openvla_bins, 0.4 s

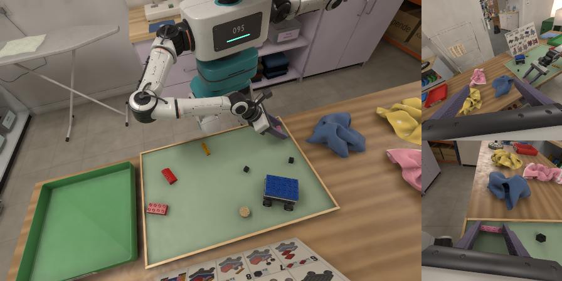R 288 -45 806, 77 31 57, 12 79 -59, 63. L 505 -472 617, 5 100 -6, -97 7 23, 128. Base. Camera 674, -9 -59 -80

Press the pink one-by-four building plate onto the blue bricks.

123 117 94 129 130 131 105 128 128 128 128 128 128 255 128 128 128
